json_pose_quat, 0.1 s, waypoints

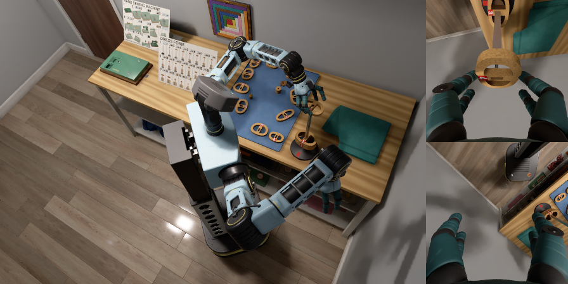R 333 -342 491, 0 0 -100, 0 100 0, 112, tips 19 -66 131, 19 66 131, -19 66 131, -19 -66 131. L 486 54 390, 31 -51 -80, 85 53 -1, 63, tips 19 42 131, 19 -38 132, -19 -49 131, -19 48 131. Base. Camera 40 -663 1504, -1 53 -85, 96 -25 -16
{"right": {"position": [0.333, -0.342, 0.491], "rotation": [0.001, 0.001, -1.000, -0.001], "gripper": 0.112, "thumb": [0.019, -0.066, 0.131], "index": [0.019, 0.066, 0.131], "middle": [-0.019, 0.066, 0.131], "ring": [-0.019, -0.066, 0.131]}, "left": {"position": [0.486, 0.054, 0.390], "rotation": [0.271, 0.457, 0.833, -0.155], "gripper": 0.063, "thumb": [0.019, 0.042, 0.131], "index": [0.019, -0.038, 0.132], "middle": [-0.019, -0.049, 0.131], "ring": [-0.019, 0.048, 0.131]}, "base": [0.000, 0.000, 0.000]}

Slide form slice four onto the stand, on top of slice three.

{"right": {"position": [0.332, -0.342, 0.491]}, "left": {"position": [0.485, 0.053, 0.338], "rotation": [0.273, 0.451, 0.837, -0.146], "gripper": 0.049, "thumb": [0.019, 0.029, 0.130], "index": [0.019, -0.018, 0.129]}}
